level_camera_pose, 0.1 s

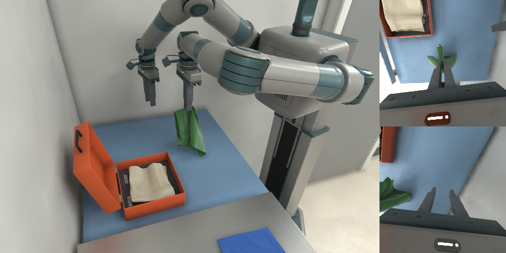R -176 581 1048, 0 100 0, -54 0 84, 44. L 1 512 881, 0 100 0, -42 -1 91, 9. Base. Camera 749, 1 57 82, 100 -2 0
R456645512500600500446500584044 L500628470500600500458499591009 B500500500

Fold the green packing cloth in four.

L500628470500600500458499591006
